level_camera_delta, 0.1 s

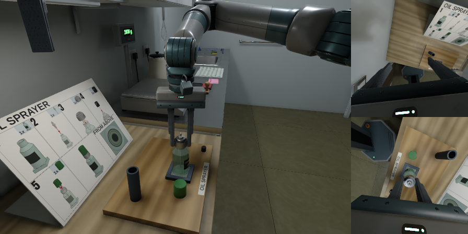R 16 339 522, 1 100 0, -100 1 2, 38. L -159 29 206, 0 100 0, -16 0 99, 128. Camera 481, 0 44 90, 100 0 0

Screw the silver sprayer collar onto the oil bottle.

R500500500500501500490 L500500500500500500500
